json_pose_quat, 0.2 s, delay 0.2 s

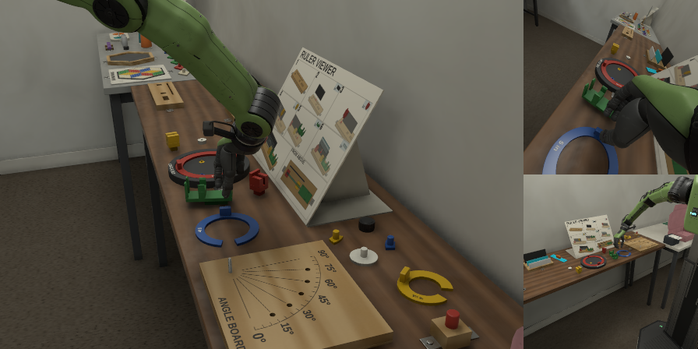R 125 -615 75, 2 18 -98, 100 9 4, 24, tips 15 27 125, 24 66 126, 6 67 126, -10 40 66. Base. Camera -851 -576 548, 90 -11 -42, -13 -99 -2
{"arm": {"position": [0.125, -0.615, 0.075], "rotation": [0.055, -0.670, -0.736, -0.075], "gripper": 0.024, "thumb": [0.015, 0.027, 0.125], "index": [0.024, 0.066, 0.126], "middle": [0.006, 0.067, 0.126], "ring": [-0.010, 0.040, 0.066]}, "base": [0.000, 0.000, 0.000]}

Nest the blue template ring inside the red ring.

{"arm": {"position": [0.126, -0.614, 0.038], "rotation": [0.015, -0.695, -0.718, -0.034], "gripper": 0.030, "thumb": [0.015, 0.024, 0.125], "index": [0.024, 0.069, 0.126], "middle": [0.006, 0.069, 0.126], "ring": [-0.010, 0.040, 0.065]}}
